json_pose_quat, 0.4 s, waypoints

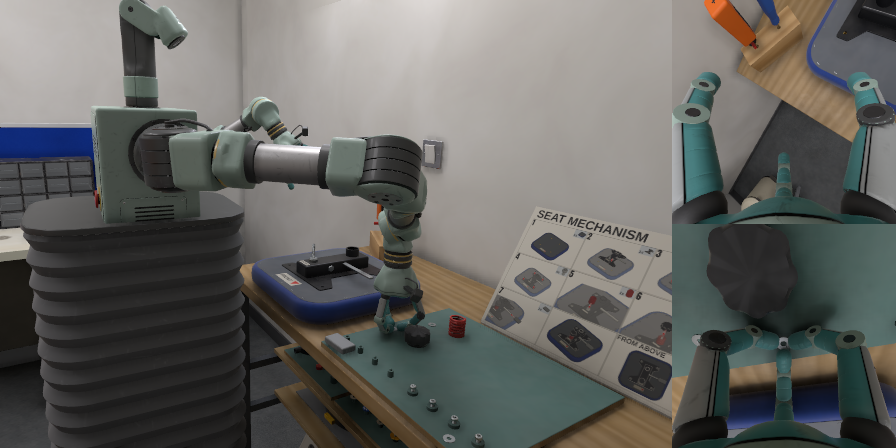R 475 -282 11, 0 0 -100, -78 63 0, 12, tips 0 -15 132, 12 7 132, -12 7 132. L 535 305 266, 50 -31 -81, -50 -86 1, 142, tips 0 82 147, 71 -41 147, -71 -41 147. Base. Camera -96 -1061 479, 46 85 -24, 88 -47 3
{"right": {"position": [0.475, -0.282, 0.011], "rotation": [0.000, 0.431, -0.902, 0.001], "gripper": 0.012, "thumb": [0.000, -0.015, 0.132], "index": [0.012, 0.007, 0.132], "middle": [-0.012, 0.007, 0.132]}, "left": {"position": [0.535, 0.305, 0.266], "rotation": [0.087, 0.919, -0.247, 0.296], "gripper": 0.142, "thumb": [0.000, 0.082, 0.147], "index": [0.071, -0.041, 0.147], "middle": [-0.071, -0.041, 0.147]}, "base": [0.000, 0.000, 0.000]}

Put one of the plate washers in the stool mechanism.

{"right": {"position": [0.472, -0.281, 0.037], "rotation": [-0.011, 0.453, -0.891, 0.006], "gripper": 0.000, "thumb": [0.000, -0.012, 0.131], "index": [0.008, 0.004, 0.130], "middle": [-0.007, 0.005, 0.130]}, "left": {"position": [0.536, 0.305, 0.266]}}
